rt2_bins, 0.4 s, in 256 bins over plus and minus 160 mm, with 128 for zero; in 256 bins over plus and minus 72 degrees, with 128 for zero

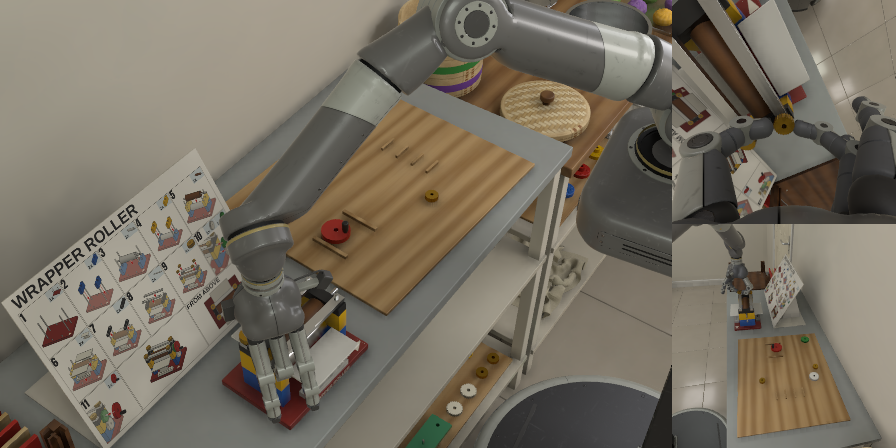R 506 483 137, -2 -2 -100, -74 67 0, 23, tips 0 -25 158, 30 97 175, 0 21 161, -30 97 175. Base. Camera -48 1265 1397, 34 -61 -71, -88 -47 -2

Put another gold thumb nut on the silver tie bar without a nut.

0 127 127 132 120 130 175 214 128 128 128 128 137 123 128 129 128 128 137 123 128 128 128
